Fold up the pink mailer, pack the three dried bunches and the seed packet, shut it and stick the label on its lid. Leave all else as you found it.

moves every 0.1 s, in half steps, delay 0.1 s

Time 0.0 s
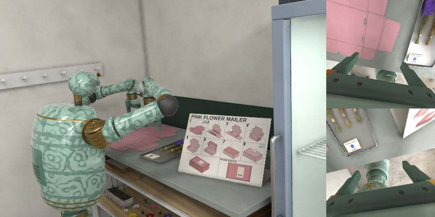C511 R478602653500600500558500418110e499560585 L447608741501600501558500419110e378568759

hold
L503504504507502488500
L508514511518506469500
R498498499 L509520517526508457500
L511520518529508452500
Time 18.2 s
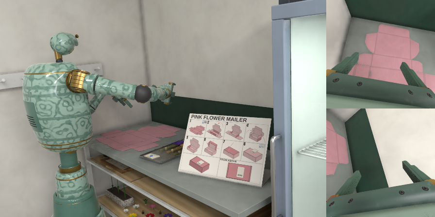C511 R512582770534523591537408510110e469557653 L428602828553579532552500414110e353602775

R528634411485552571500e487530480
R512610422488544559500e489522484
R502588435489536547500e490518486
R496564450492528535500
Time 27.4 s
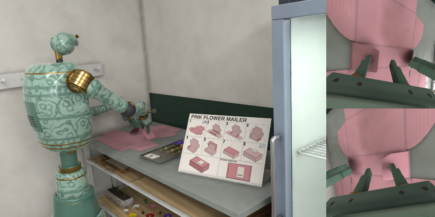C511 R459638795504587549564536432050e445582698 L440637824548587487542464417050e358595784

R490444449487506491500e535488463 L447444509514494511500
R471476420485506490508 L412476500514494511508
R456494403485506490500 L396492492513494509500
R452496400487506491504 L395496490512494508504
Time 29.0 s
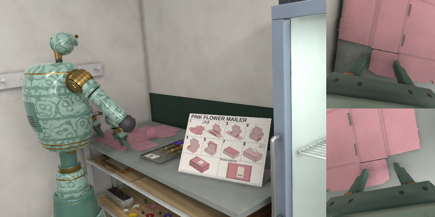C511 R430653739524594525559506420068e445594659 L376653816532594514555493417069e309612756

R498510499 L500508500
L500504500500500500503
R498506499499500502503 L500504500499500502500
R498506499501500503503
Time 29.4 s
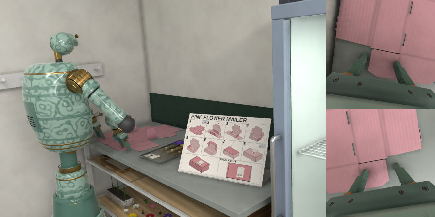C511 R430654739525594525560506420070e445594659 L376653816532594514555494417071e309612756

hold
hold
R499506497499502502500
hold
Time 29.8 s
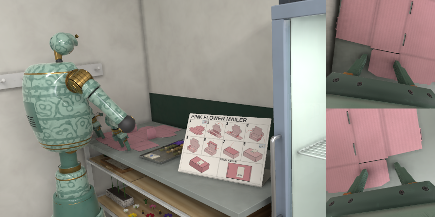C511 R430654739525594525559506420070e445594659 L376653816532594514555494417071e309612756

hold
R486506515 L506504487
R474506529 L512504474
R476504527502500504497 L512502477
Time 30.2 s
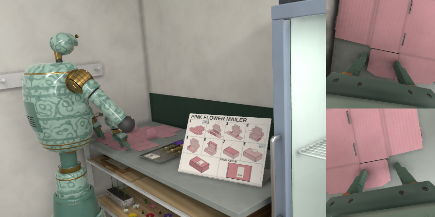C511 R428654741526594523559504419074e443596663 L377653813531594515555495417072e309612754

R486500517 L507500493
R492492512 L504492498
R494480510 L506480494497500498497
R493468507 L509468489
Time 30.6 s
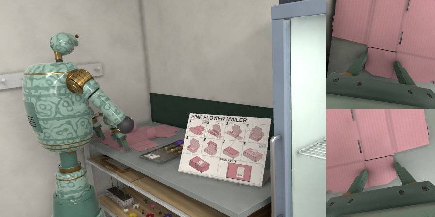C511 R427652742525594523559504419072e442596664 L377651813531594515556495417072e310613754

R489462510e508492510 L511462486
R486458517 L515462481
R484460521 L516464479
R493472507 L507476493
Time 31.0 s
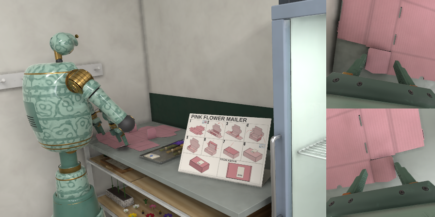C511 R426644744525594523559504419072e443595667 L379643811531594516556495417071e314613752

R504490491 L496492509
R518510476 L485510524
R521528471 L479526529
R513542480 L485542519
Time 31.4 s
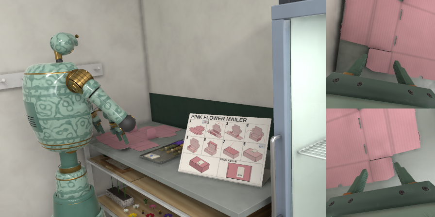C511 R428646740524594524559506419070e445594661 L376645815532594514555494417070e312613755

R503548495 L496548507e487500499
R496534507 L504534493e497500491
R489514514 L511514483e501500487
R483502522 L515502476e506500483
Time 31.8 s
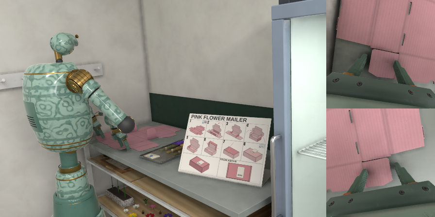C511 R428653741524594525559506419070e443596662 L377652814532594514555494417070e310613754

R480494528502500501496 L518496471498502499496
R482476524510496506500 L516478475490504494500
R476456523521490516489 L519460470479510484489
R472448529528488520500e526480478 L524452463472514480500
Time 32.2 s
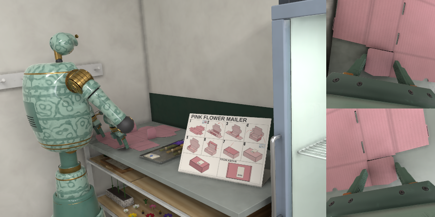C511 R427648743522593529560511421065e444595662 L378646812535593510554489417065e312613753

R465450537530486524489 L530456457468516480489
R472456537528486520500 L524458466471514482500
R471464538524488518496 L526466460475512484496
R469482542517492511500 L529482455484508488500e516500489
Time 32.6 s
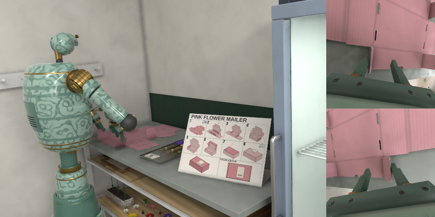C511 R420639752504587548564535431050e447592660 L384638803547587487543465417051e316613755

R466500545508496505500 L533500452493504493500e519500470
R465518547 L532518454497502498500e508498469
R470532543502500501500 L527532458e486498484
R478542531 L521542468e481498488
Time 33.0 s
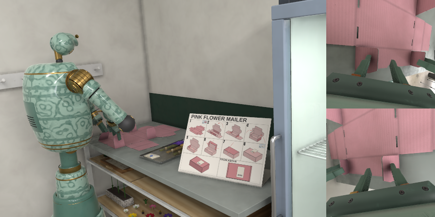C511 R413641761501586552564539434050e444595666 L390640794549585483540461417051e318613750

R486544517 L511546479e490498486
R493538507 L505538489e496500488
R498530503 L500528496
R500516500 L500516500
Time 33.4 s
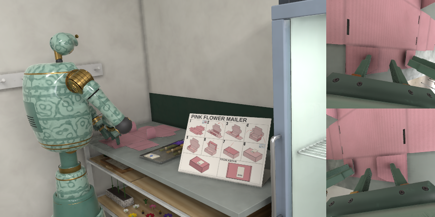C511 R411650764502585552564539434049e439598670 L392648790550585484540461417050e315613748

R501504498 L500508500
R502470497 L499474502
R504430493496502500500 L497434505501498503500
R509410489492504495500e520480520 L494412510507496504500e522500514
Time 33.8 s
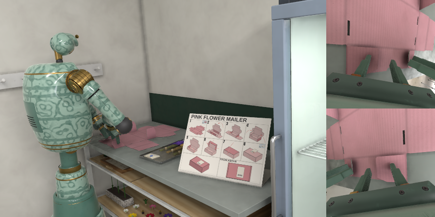C511 R411645764502586551564539433050e439598670 L392644791549586484540461417051e315613748

R510418485488504492497e520478527 L491420513508496510492e531500518
R508448488487504501500 L502450511496498514500
R503480492485502512496 L516484505481500519491e540498559
R500496493486500515500 L526500500474502522500e528494582
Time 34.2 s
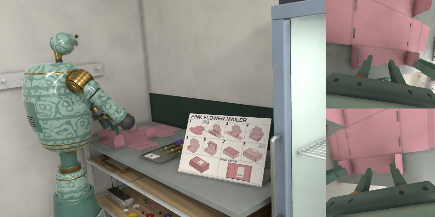C511 R413631761502590542561532428043e443594675 L393631792541590482546463419034e324613756

R497500491486500515495 L533504497473504520488e521490594
R495500485484500514500 L543506492471502515500e523484591
R495500482481500514493 L559510490469502511489e532480575
R493500477481500511500 L576514485473502502500e556482531
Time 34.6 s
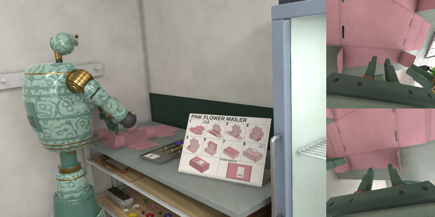C511 R412632758492595531558530424031e445592677 L403633791529588462549452427011e330609775

R492502471482500510487 L587520482479500491496
R490502460481502504500 L591524477483498486500
R486506451479502499490 L590528475485498486495
R483510449480500494500 L583536477490500489500
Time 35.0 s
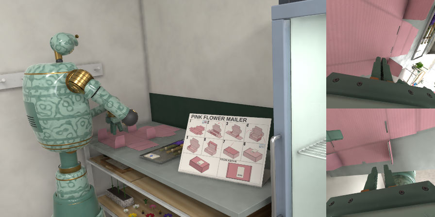C511 R409632750489598518556521420006e447590677 L422638787534579449546439435000e345606773

R483514449480500490494 L571544482495500492500
R489522455481500488500 L549544486
R495532463484500488500 L528542490
R505544482487500491500 L517540492501498498500
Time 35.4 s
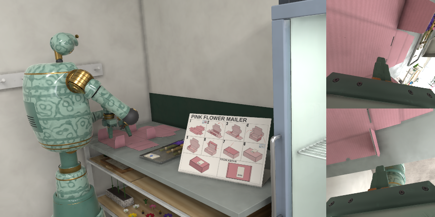C511 R407637740497600504557505418000e448589678 L433648783536577447544436437000e353602773

R512550496490500494500 L513538494
R511532502 L508526498
R504510500
L498506499
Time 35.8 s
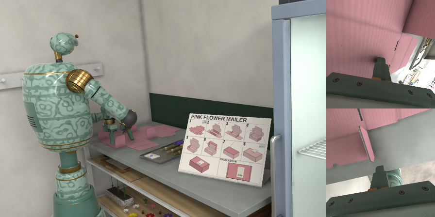C511 R409644740500600500557500418000e446591678 L435653783537577447544436437000e354601773

hold
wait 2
R499500502
hold
R499500502
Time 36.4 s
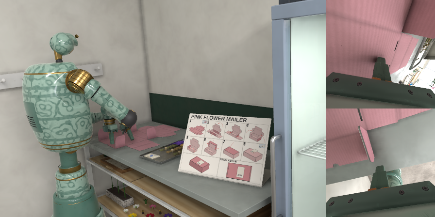C511 R409644740500600500557500418000e446591678 L435653783537577447544436437000e354602773

hold
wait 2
R513500513500498500500
R523498524500496500500e499498509 L498506499500500500500
R522496521
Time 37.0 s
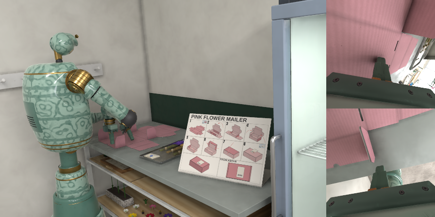C511 R410645741500600500557500418000e446591679 L435653783537577447544436437000e354602773

R516492512
R519482512
R524474515
R529470521
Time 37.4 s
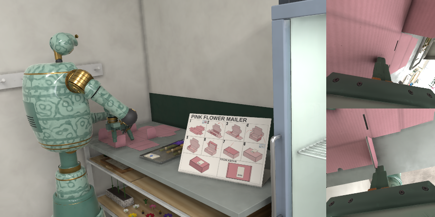C511 R414642745499600500559500419000e447588681 L436652783538576447543435437000e354602773

R534470524
R539474528
R541480529
R544488531
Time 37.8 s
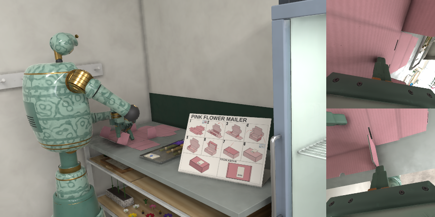C511 R421636750499600499558500419000e450584685 L436652783538576448543435437000e354602773

R547496535
R546506532
R541514529
R534518522e488508511
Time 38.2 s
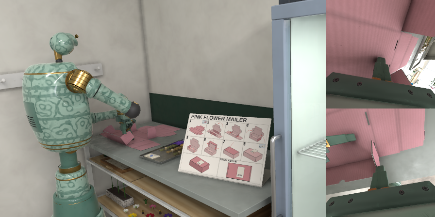C511 R430634756499600500558500419000e451581688 L436652783538576448543435437000e354602773

R525522516
R517524511
R513520509
R519492515500500496500
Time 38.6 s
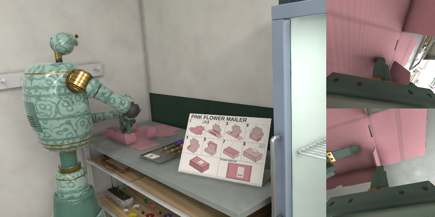C511 R436636760500600501558500419000e449582690 L436653783538576447543435437000e354601773

R532464528505500489500
R553460543509500487500
R567478550510500488500
R574490555511500486500
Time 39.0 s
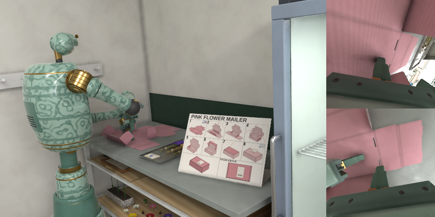C511 R443631766506600504558500419000e450579693 L436653783538576447543435437000e354602773

R576496556514500483500
R574498555515500481500
R577500554515500481500
R576502556515500481500
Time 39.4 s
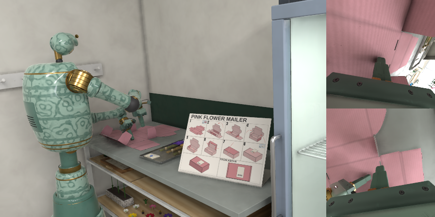C511 R461630780519597514558500419000e448574701 L436653783538576447544435437000e354602773

R574504555515500481500
R574514555512500484500
R564530548509500487500
R539552528
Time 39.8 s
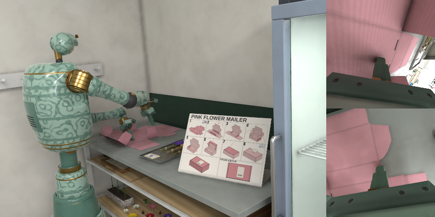C511 R477633791530593521558500419000e442569712 L436653783537576447544435437000e354602773

R512568503505500496500
R500548496504500498500
R499518497
hold
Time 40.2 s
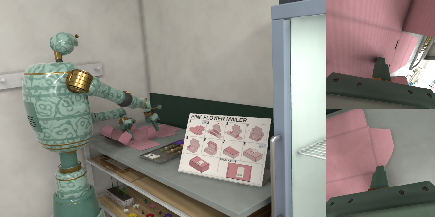C511 R480643792533592523558500419000e437570716 L436653783537576447544435437000e354602773

hold
R491500499
R482500498500498500500
R483498496
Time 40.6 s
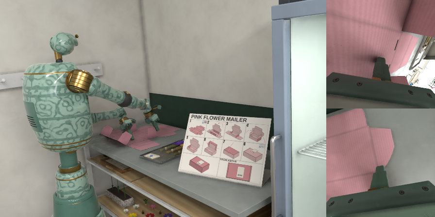C511 R479643792533591524559500419000e438572714 L436653783537576447543435437000e354602773

R482496491
R479486484498500503500
R474478481497500505500e527506470
R471476479497500505500e527506470
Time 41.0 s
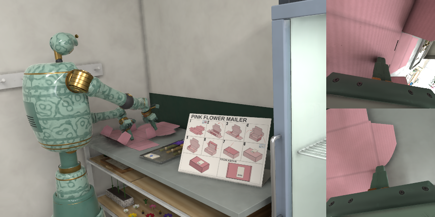C511 R476640790533591524559500419000e443574708 L435653783537576447543435437000e354601773

R467476477497500505500
R462478473496500507500
R457486470
R454494468496500507500
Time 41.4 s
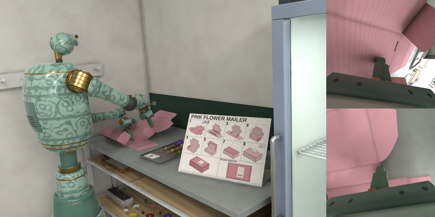C511 R471635786531592522559500419000e446575703 L435652783537576447544435437000e354602773

R452502467494500506500
R454508468
R457516470
R464522475498500503500
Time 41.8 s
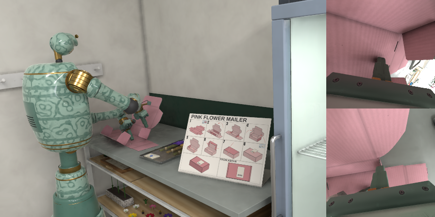C511 R460633779529593521559499419000e448580696 L435653783537576447543435437000e354602773

R475526479
R484528485
R488528490 L498500503503500499510
R496526495 L481472526515498498509
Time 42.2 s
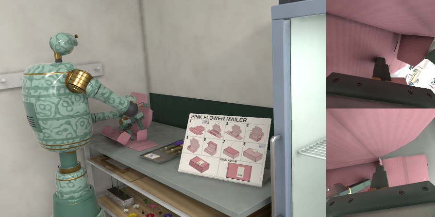C511 R455635776528594521559500419000e448582693 L435653783537576447543435437000e354602773

L456444550531494496510
L446424558539492492500e440530483
L438426560543492489512e439526484
L433430557545492489500
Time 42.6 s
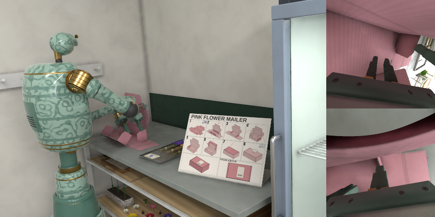C511 R454636775528594520559500419000e447582693 L426639793543584468544450426029e342608770

L428436553545490489510
L421446554548488488500
L416460553551486487504
L419482548549482486500
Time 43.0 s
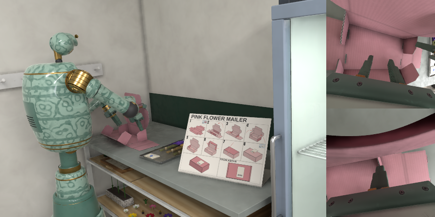C511 R454636775528594520559500419000e447582693 L411628803551586498546471416040e328611768

L425502547547480485500
L441522540541482488500
L459538531531484492500
L484550521518490495500
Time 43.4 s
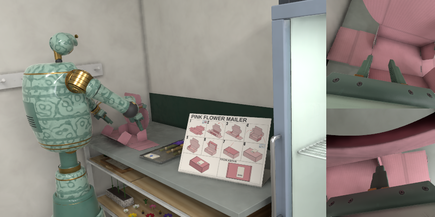C511 R454636775528594520559499419000e447582693 L394628813557574537557497418044e301611759

L505556515
L516558515
L519552515
L512532508
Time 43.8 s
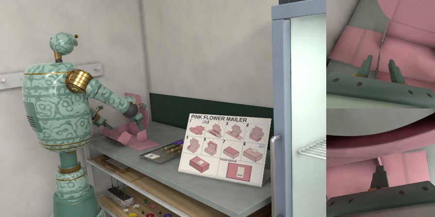C511 R454636775528594520559500419000e447582693 L394639816557571542559500419044e300611759

hold
hold
L502500501
hold
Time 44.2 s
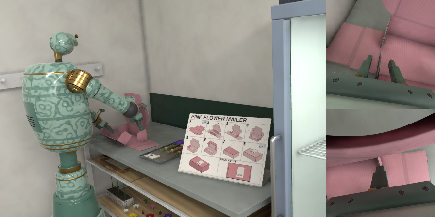C511 R454636775528594520559500419000e447582693 L396643817557571542559500419044e301611759

hold
L502500504
L504502505
hold
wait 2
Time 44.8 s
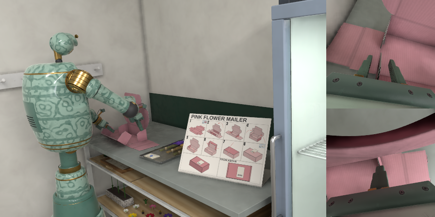C511 R454636775528594520559500419000e447582693 L396643817557571542559500419044e302611760

R503512499 L508510510500504500500
R503510499 L515516517500506500500
R503508499 L519510519500504500500
L521502516
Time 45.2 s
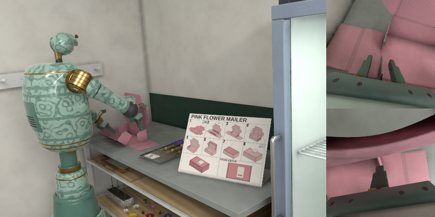C511 R454636775528594520559500419000e447582693 L398645820558571540557500418044e302611763

L525496516
L529496518
L534500522
L533502523
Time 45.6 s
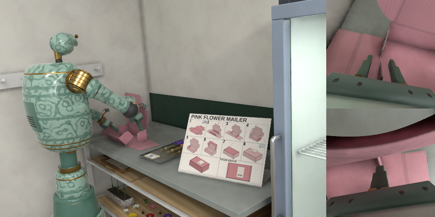C511 R455636775528594520559500419000e447582693 L405644824558571540557500418044e309611767

L531508522
L531512522
L529516521
L527518517501500498460
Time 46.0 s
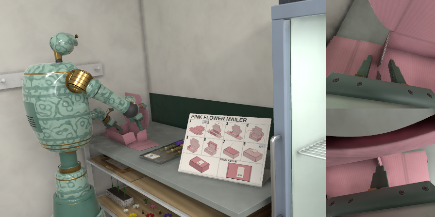C511 R455636775528594520559500419000e447582693 L411646829558571540557500418044e316611772

L517514511501500498460
L507508504500500500465
hold
L501506503501500498500
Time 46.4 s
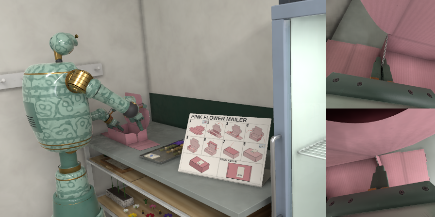C511 R455636775528594520559500419000e447582693 L414647830558571540557500418003e319611773

hold
R500506500 L501506503
R500490500
R502474489499500502536e515488491 L503506499
R517472440502502501500e536492440 L516506479
R529484388503504502540 L529506459
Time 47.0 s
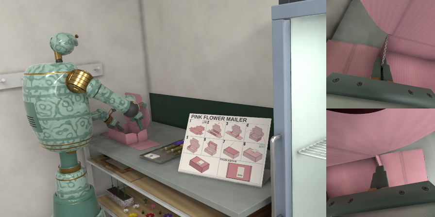C511 R455632773528594520559500419021e451581687 L414647830558571540557500418003e320611772

R534494377506502506523 L524506463
R528500397507498507540
R517516414509496508531
R508534424507496507525
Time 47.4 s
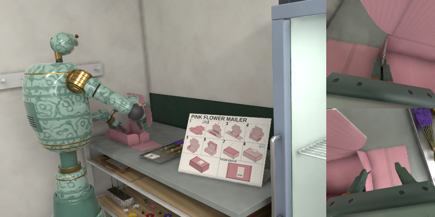C511 R462631748525594525558506419089e457581660 L418647824558571540557500418003e322612769

R503560440506496506500
R497574460507498504500
R496550481
hold
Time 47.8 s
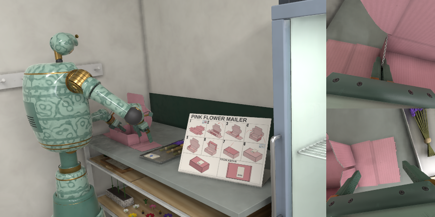C511 R462643737520593530560513421110e455583650 L418647824558571540557500418003e322612769

hold
hold
R515514514 L497506501497500498500
R526528526 L497506501494500494500
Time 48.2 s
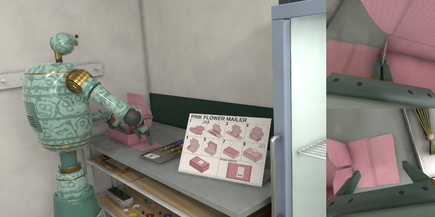C511 R463646738520593531560513421110e454584650 L418647824558571539557499418003e322612769

R518532521500498500500 L496506502492500495500
R503526509 L497506501493500496500
R492514509503498502500
R490500512507498504490
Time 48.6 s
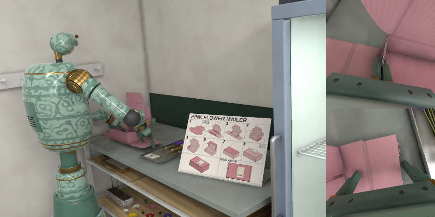C511 R465651741519593532561514422110e453586653 L418647824560571537556495418003e321611770

R492484509512496508500
R491472506516492512484
R489472510517492514500 L499506497500500500500
R483478520520492513485 L504506491500502500500
